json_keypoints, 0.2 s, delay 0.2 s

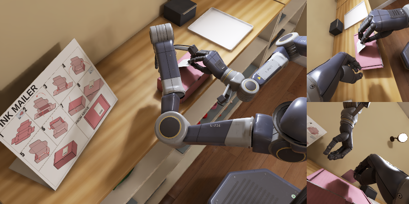R 525 -39 924, 88 -2 -47, 47 0 88, 0, tips 15 40 124, 21 51 126, 4 51 126, -12 48 121, -27 49 110. L 562 76 928, -6 24 -97, -36 90 25, 7, tips 15 -36 125, 21 -59 125, 4 -58 126, -12 -59 122, -28 -59 110. Base. Camera 87 763 1816, 38 -49 -79, -78 -63 1
{"right": {"points": [419.5, -36.1, 980.4, 520.7, -38.5, 915.2, 530.1, -38.6, 932.8], "thumb": [15.1, 39.8, 123.6], "index": [20.8, 50.7, 125.6], "middle": [3.6, 51.1, 125.5], "ring": [-12.1, 47.6, 121.2], "little": [-27.3, 49.2, 109.5]}, "left": {"points": [570.1, 47.6, 1043.9, 557.4, 88.7, 931.0, 567.4, 64.2, 924.3], "thumb": [15.0, -36.4, 124.7], "index": [21.0, -59.4, 125.3], "middle": [4.1, -57.9, 125.6], "ring": [-12.5, -58.6, 121.8], "little": [-27.5, -58.7, 109.7]}, "base": [0.0, 0.0, 0.000]}

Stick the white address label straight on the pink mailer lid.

{"right": {"points": [416.7, -35.4, 964.0, 517.5, -38.1, 898.1, 527.0, -38.1, 915.7], "thumb": [16.0, 48.0, 120.7], "index": [20.2, 44.2, 123.1], "middle": [4.0, 47.6, 123.8], "ring": [-12.0, 47.8, 121.1], "little": [-27.4, 49.2, 109.5]}, "left": {"points": [578.4, -25.1, 1034.0, 576.0, 27.7, 925.9, 578.9, 9.3, 918.6], "thumb": [15.0, -43.0, 124.8], "index": [21.0, -51.5, 125.4], "middle": [4.1, -50.7, 125.7], "ring": [-12.5, -50.7, 121.8], "little": [-27.6, -52.7, 108.7]}}
